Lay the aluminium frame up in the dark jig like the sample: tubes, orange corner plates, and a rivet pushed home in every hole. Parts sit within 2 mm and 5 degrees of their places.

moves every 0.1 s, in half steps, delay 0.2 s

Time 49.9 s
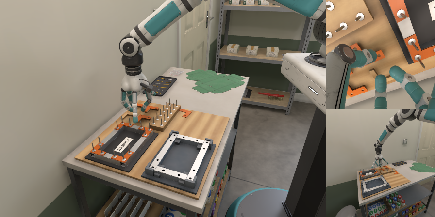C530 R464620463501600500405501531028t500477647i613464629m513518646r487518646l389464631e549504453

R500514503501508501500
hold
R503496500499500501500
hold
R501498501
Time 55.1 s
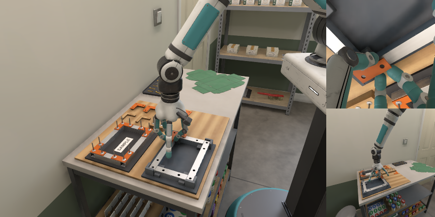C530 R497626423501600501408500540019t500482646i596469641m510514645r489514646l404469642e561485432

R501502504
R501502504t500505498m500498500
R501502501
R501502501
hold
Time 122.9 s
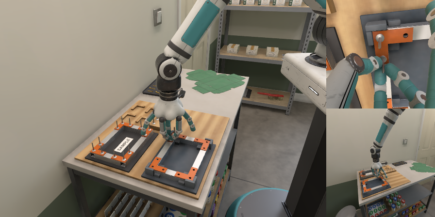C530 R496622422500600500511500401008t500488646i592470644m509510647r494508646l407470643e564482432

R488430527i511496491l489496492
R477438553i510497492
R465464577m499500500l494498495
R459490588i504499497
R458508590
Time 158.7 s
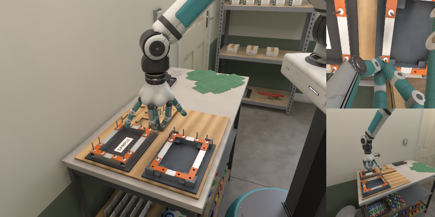C530 R486605403500600500528500404000t500493646i599468641m505506647r494507647l408470644e565483424

R491546455
R497540477
R500530492
R501516499
hold
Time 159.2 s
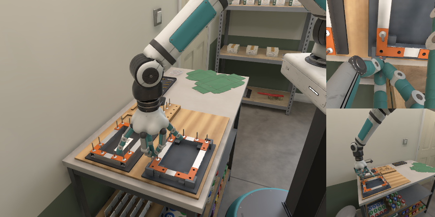C530 R482616389500600500528500404000t500493646i599468641m505506647r494507647l408470644e559492417

hold
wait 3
R503496503
hold
hold
hold
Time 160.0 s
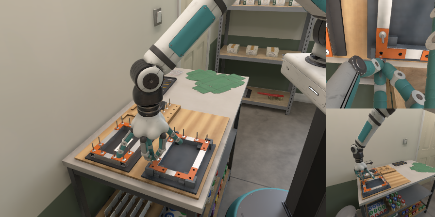C530 R482617389500600500528500404000t500493646i599468641m505506647r494507647l408470644e559493417

R503500503
R503504503
R503508503
R503510503m495493495r503494497l501500500
R503510503
R503508503
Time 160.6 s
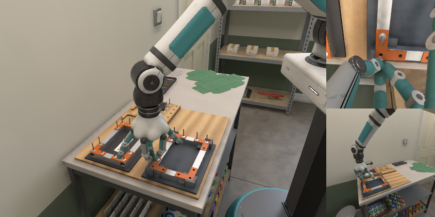C530 R482619389500600500528500404000t500493646i599468641m505506647r494507647l408470644e559493417

R501508501l502501500
R501508501
R501508501
R501508501
R503508503
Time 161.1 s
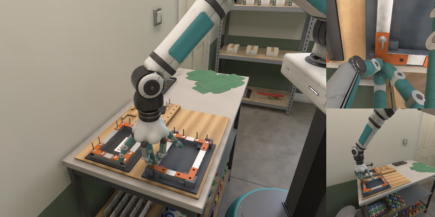C530 R483622389500600500528500404000t500493646i599468641m505506647r494506647l412471645e558495416

R503508503
R503508503
hold
hold
hold
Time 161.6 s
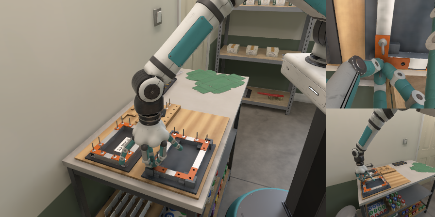C530 R483624389500600500528500404000t500493646i599468641m505505647r494506647l411471645e557496416

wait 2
R503498500t500503498i501500500m498496497r502497498
Rt500499500m500500501r501500500
Rm500501500r500501500
Rm500501500r499501500
Rt500499500i499500501m500501499r499501500
R503494503i500500501m501502500r499501500l498499499
R503482503t500495500i502499499m503505500r497504500l496499498
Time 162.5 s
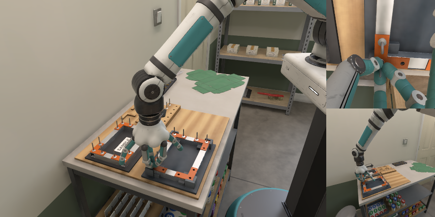C530 R483624389500600500528500404002t500491646i599468640m506507647r493507647l411471645e557496416

R500464503m503504500
R500440503i506498495m502503500r498503500l487496493
R502422507i509497492r500502500l487495492
R503420531i510497492l484494489
R504430559i508497493l488496491
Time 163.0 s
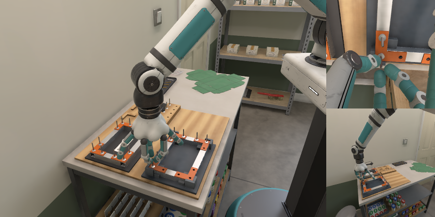C530 R482615389500600500528500404012t500487646i602467638m509511647r491511647l403469641e561490418

R502456585i505498496l491497493
R503484600i502499498l496499497
R504498609l498499498
R504500609l499500499
R504498609l499500499
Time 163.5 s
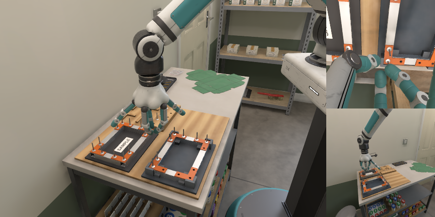C530 R483603409500600500528500404012t500486646i611464631m509511647r492512647l389464630e565481429

R505498607
R504498609
R504500609
R503508606
R503522600
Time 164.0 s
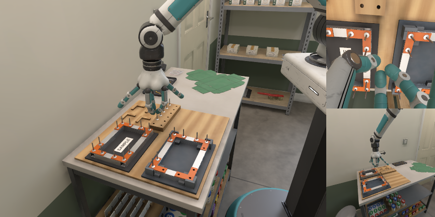C530 R484603439500600499528500404012t500486646i612463630m509511647r492512647l388464629e565479442

R503550581
R503572558
R502576532
R503568511
R504550501
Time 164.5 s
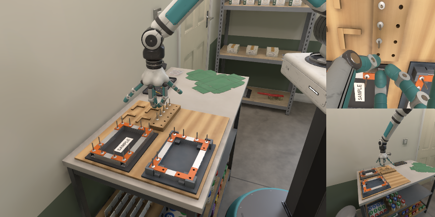C530 R484616461500600499528499404012t500486646i612463630m509511647r492512647l388464629e559487451

R503532500
R501514501
hold
hold
hold
